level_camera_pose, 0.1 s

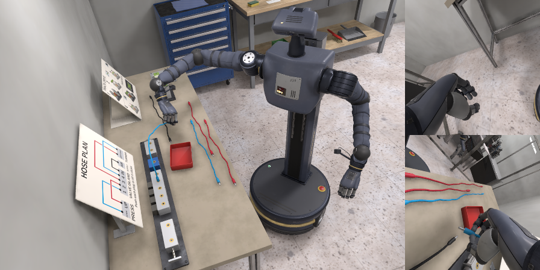R -308 983 1230, -23 94 -25, 73 0 -68, 0, tips 16 36 106, 19 56 108, 7 45 62, -10 42 56, -22 41 51. L 533 1277 923, 0 100 0, 62 0 78, 15, tips 15 -32 124, 21 -62 125, 4 -62 126, -12 -63 122, -28 -65 109. Base. Camera 1936, -9 66 75, 99 13 0
R423746557477594475573500432000t500500500i500500500m500500500r500500500l500500500 L633819481500600500562500578015t500500500i500500500m500500500r500500500l500500500 B500500500

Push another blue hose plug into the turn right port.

R419744554466590471565500424000t504524484i505477483r499501499l500501499 Lt500501501
